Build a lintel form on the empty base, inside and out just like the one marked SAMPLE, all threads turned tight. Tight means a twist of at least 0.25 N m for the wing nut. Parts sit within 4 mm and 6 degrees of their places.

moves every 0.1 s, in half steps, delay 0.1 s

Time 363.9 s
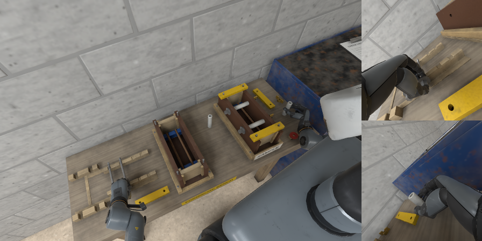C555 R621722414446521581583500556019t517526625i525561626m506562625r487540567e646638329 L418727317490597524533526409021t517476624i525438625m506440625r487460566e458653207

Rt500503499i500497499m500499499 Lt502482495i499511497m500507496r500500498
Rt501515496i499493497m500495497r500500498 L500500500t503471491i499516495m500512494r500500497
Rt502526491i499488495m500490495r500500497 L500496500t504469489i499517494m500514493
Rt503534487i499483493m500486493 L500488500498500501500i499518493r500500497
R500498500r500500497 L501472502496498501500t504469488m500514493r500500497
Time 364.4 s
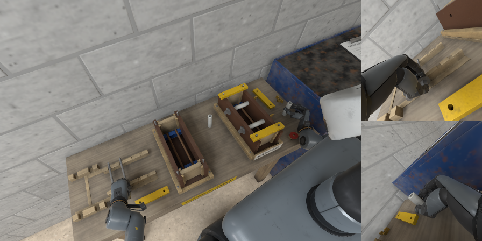C555 R621722414445521581583500556016t517528624i525560625m506561624r487540564e646638329 L418727317490597523533525409017t516473623i525440625m506440624r487460563e457653206

R500496500i499482493m500485494r500500497 L502458506493498500500
R500488500m500485493r500500497 L503442518484500502500r500500497
R500480500500498503500t505532487r500500497 L506434528474502502500
R501472502497498510500 L507430537466504500500
R498468501496498518500r500500497 L509436543458508501500t504470489r500499498
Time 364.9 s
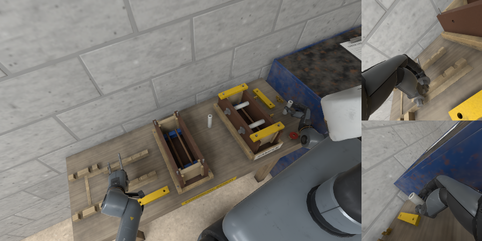C555 R621717414444519580582506556016t516528624i525560625m506561625r487540560e648634330 L419710323489599500532504405017t516473623i525440625m506440624r487460559e443642211

R495466504494498529500 L510444545458518496500
R492468506494498539500 L509454543462526493500
R488468504490498544500r500501499 L506464535472534489500r500499499
R482468503488498548500 L505472526479540485500
R478468504488500548500 L503480515491544487500
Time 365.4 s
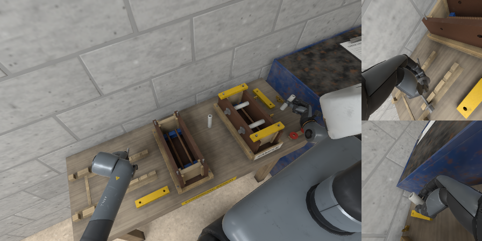C555 R618709415439504579574538556016t516528624i525560625m506561625r487541558e652624331 L421701331492597475505476403017t516473623i525440625m506440624r487458557e430631231

R474470505487500549500t505531488r500501499 L502488506501546487500
R469468505486500548500 L499496496506546488500
R466466505484502546500 L498498491512548489500
R464466504483504547500 L499502486516546491500
R459466505480504547500 L497506482520544493500
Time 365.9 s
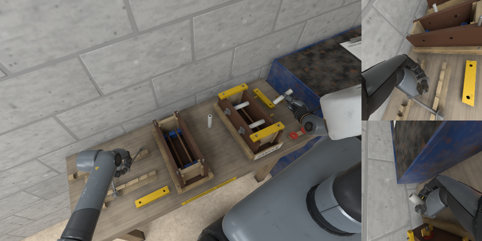C555 R608698417444487582545578544016t517528624i525560625m506561624r487542557e653615333 L421701330493599487457485411017t516473623i525440625m506440624r487458557e428627231

R455466503480504547500 L498508477524544495500
R456468500480504544500 L498508477528544497500
R453468500479506545500 L499512476529544499500
R450466500476508545500 L502514476530542500500
R447466499475508543500 L502516476531540502500
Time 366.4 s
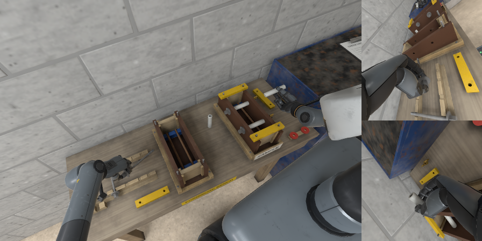C555 R597690417455482587512596525016t517528624i525560625m506561624r487542557e653606336 L422704325495599513427505432017t516473623i525440625m506440624r487458557e430629225

R446468497476508542500 L503516478531540502500
R444468494475510543500 L506518478532538504500
R442468493474510542500 L509520481532536504500
R441470491472510540500 L512522486530534503500
R438470491471512539500 L513520491527528503500
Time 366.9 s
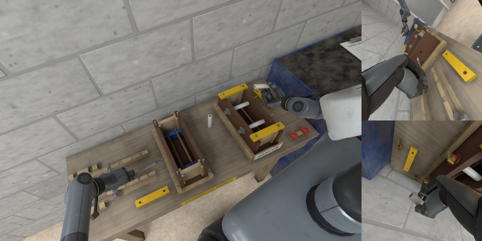C555 R582682416470490595473596501016t517528624i525560625m506561624r487542557e652600338 L424709321502590543408519465017t516473623i525440625m506440624r487458557e435636221

R436470487470512537500 L512516496518520501500
R441474487472512536500 L509510498510512500500
R464484492481508521500 L504504499t506470488r500499499
R489494498495502506500
hold
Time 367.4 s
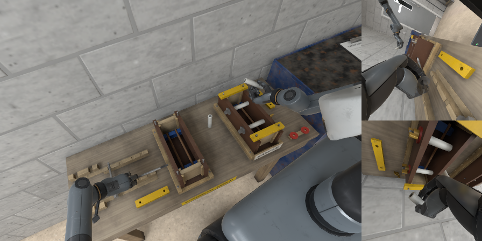C555 R570677414479503598450586487016t517528624i525560625m506561624r487542557e651598339 L426711320506586551405521477017t517473623i525440625m506440624r486457556e437640222

hold
R502500499
hold
R484494495493504508500
R456484488479510523500
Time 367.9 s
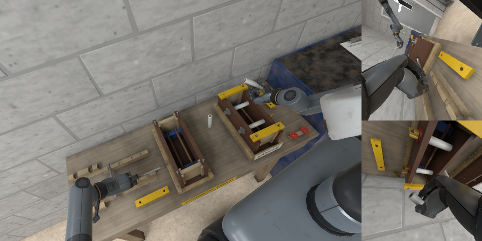C555 R569676414480505598448584485016t517528624i525560625m506561624r487542557e651599339 L426711320506586551405521477017t517473623i525440625m506440624r486457556e437639222

R437478482469516533500 L500500500
R431476477466518535500 L500500500503502500500
R430478472465518533500
R429482471466518532500 L502498499500500500500
R427484469465520530500 L502498499e496492501
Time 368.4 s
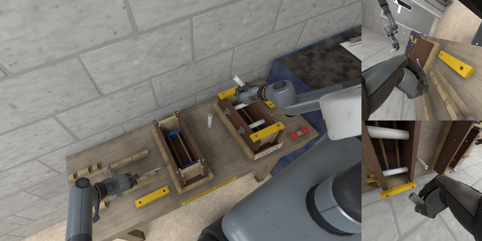C555 R550671407491531595422557474016t517528624i525560625m506561624r487542557e648604343 L426711320506585552405520478017t517473623i525440625m506440624r486457556e437640222

R427486465463520530500
R426488460464522529500
R422492455465524526500
R423496452465524526500e457562526
R422498448463526524500t505532487i498481492r500501500e449572522
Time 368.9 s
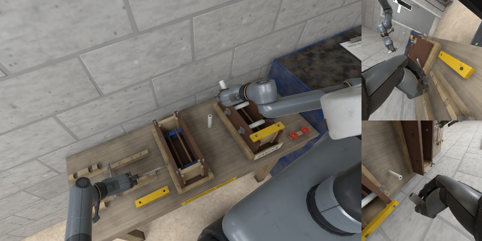C555 R529670395498560580405525479016t517528624i525560625m506561624r487542557e639620350 L426711320506586551405520478017t517473623i525440625m506440624r486457556e436639222

R423502445465526523500e440580517
R423508442467528522500
R424514437465530520500
R424516434467532519500
R427520432470532517500
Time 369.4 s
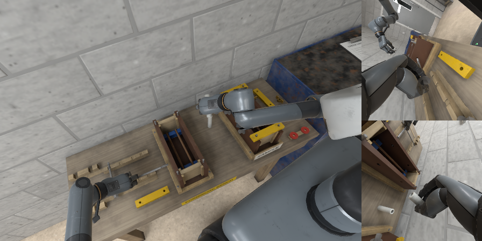C555 R508674378503583555400501503016t518528624i525560625m506561624r486543557e619643352 L426711320506586551405520478017t517473623i525440625m506440624r486457556e436639222

R431526429471532514500
R435532429472534513500
R438538429474536512500
R442544428478536511500
R448550429482532509500
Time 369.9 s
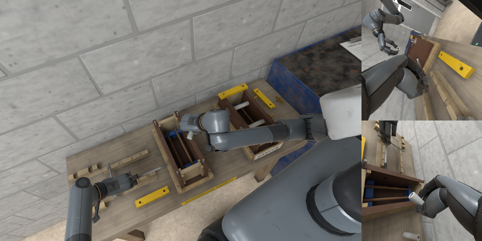C555 R490683358506595530407494537016t518528624i525560625m506561624r486543557e597661342 L426711320506586551405520478017t517473623i525440625m506440624r486457556e436639222

R458554436485526506500e452530456
R466554448489520505500
R477546462495512504500
R488532477
R495518489
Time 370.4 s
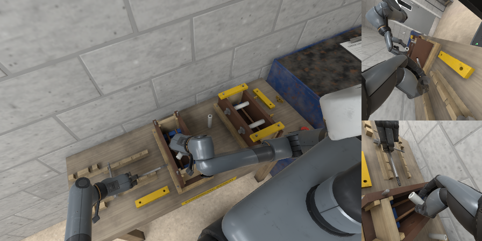C555 R481696345507598521415495552016t518528624i525560625m506561624r486543557e588666332 L426711320506586551405520478017t517473623i525440625m506440624r486457556e436639222

R499510496
R502504499498500501500
hold
hold
hold
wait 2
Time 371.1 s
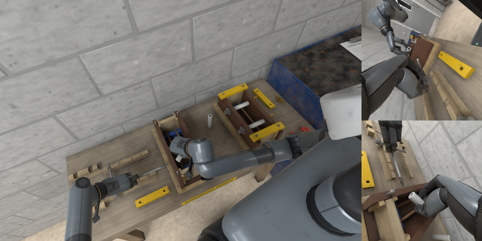C555 R481698344506598520414495552016t518528624i525560625m506561624r486543557e588667332 L426711320506586551405520478017t517473623i525440625m506440624r486457556e436639222

R498502501502502499500
R498506501 L503500500t504470489
R497512500500504500500 L506500501499498498500
R497516500500506500500 L507498500
R498520501502508499500 L507498500500498500500
R500522500500510500500 L507500500
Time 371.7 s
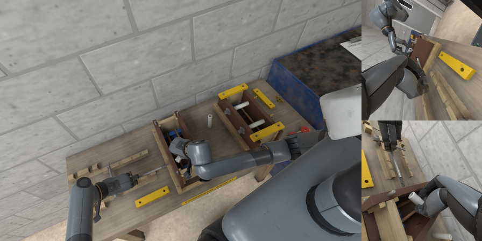C555 R481701344508597521417495555016t518528624i525560625m506561624r486543557e586667330 L427711320506586551405520476017t516473623i525440625m506440624r486457556e436639222

R500520500500514500500 L506500501502498499500
R498514501500520500500 L504498502
R498510504500524500500 L503498500
R498508504501528502500
R498506504501532502500
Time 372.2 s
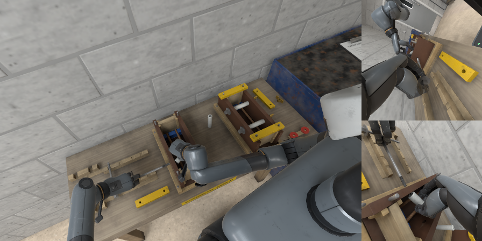C555 R480705345511598519428495569016t518528624i525560625m506561624r486543557e582669325 L428712321505586551405521475017t516473623i525440625m506440624r486457556e437639221

R498504504500532500500
R498504504502530499500e468500486
R497508502502530499500
R498510501500526500500t504531488m500486494
R500512500500518500500
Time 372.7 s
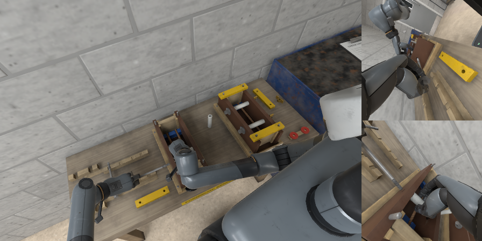C555 R479707346516597515451495587016t518528624i525560625m506561624r486543557e574669320 L428712321505586551405521475017t516473623i525440625m506440624r486457556e437639221

R501516502500510500500
R501516502500506500500
R501514502
R500508500
R500504500
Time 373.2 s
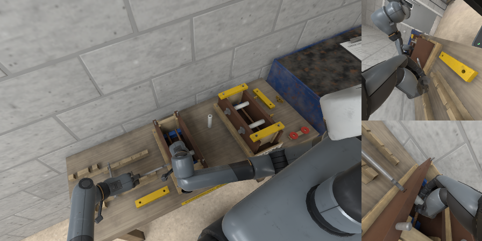C555 R479711346517597514458495591016t518528624i525560625m506560625r486543557e572669319 L428712321505586551405521475017t516473623i525440625m506440624r486457556e437639221

R500502500
hold
hold
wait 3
R502500499498500501500 L503498500
R502500499498498504500 L506498501500498500500
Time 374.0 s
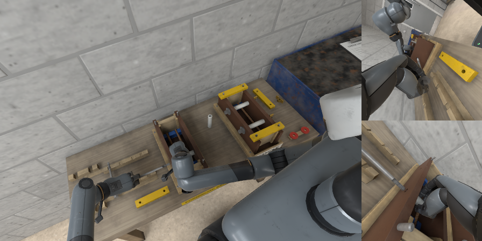C555 R479712346517598513458495591016t518528624i525560625m506560625r486543557e572669319 L428712321505586552405521475017t516473623i525440625m506440624r486457556e437639221

R502498499498498504500 L508498501
R503498500496498505500 L510498503500498500500
R503498500498498507500 L511498505
R502498499499498506500 L511500505
R502500499498500504500 L511500505
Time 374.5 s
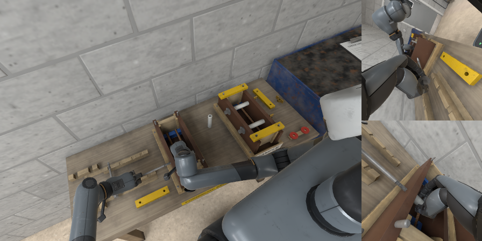C555 R480711346512599512456495590016t518528624i525560625m506560625r486543557e575670319 L431712322504586551406521474017t516473623i525440625m506440624r486457556e437639220

L511498505
L510498503
L510498503
L511498505
L511498505
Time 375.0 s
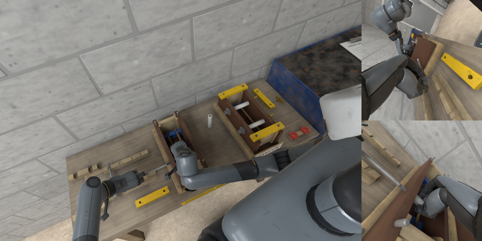C555 R480711346511599511457495590016t518528624i525560625m506560625r486543557e576670319 L433711323505586551406521474017t516473623i525440625m506440624r486457556e437639220

L511498505
L511500505
L510500503
L507498502500500500500
R500498500
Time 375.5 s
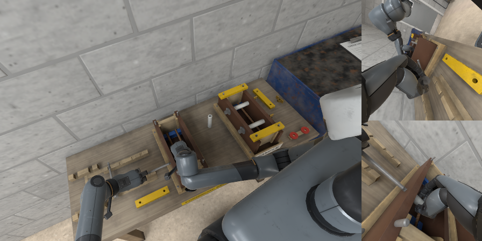C555 R480711346511599511457495590016t518528624i525560625m506560625r486543557e576670319 L436712324505586551406520474017t516473623i525440625m506440624r486457556e438640220

hold
hold
L507498502
L518498507
L529500513
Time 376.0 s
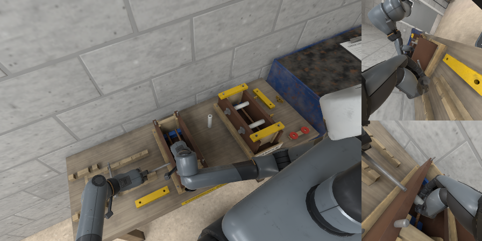C555 R480711346511599511457495590016t518528624i525560625m506560625r486543557e576670319 L438712325505586551406521474017t516473623i525440625m506440624r486457556e438640220

L540500518
L547498520e499502506
L550498520t506470488
L547498520
L543498518
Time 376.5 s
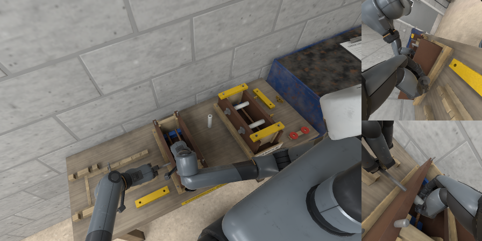C555 R480711346511599511457495590016t518528624i525560625m506560625r486543557e576670319 L450712330504586551406520474017t517473623i525440625m506440624r486457556e438641222

L533498515
L523498511
L511498505
Rt503531487
hold
